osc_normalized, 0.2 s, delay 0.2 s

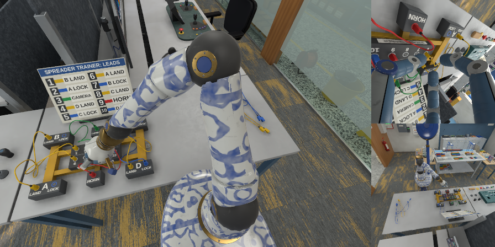R 336 421 996, 7 65 -76, 7 75 66, 24, tips 0 -20 147, 17 10 146, -17 10 147. Base. Camera 11 134 1585, 56 -13 -81, -23 -97 0

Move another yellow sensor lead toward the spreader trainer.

[-0.003, -0.005, 0.018, 0.000, 0.000, 0.000, 0.66, 0.000, 0.000, 0.000, 0.000, 0.000, 0.000, 0.000, 0.000, 0.000, 0.000, 0.000, 0.000]
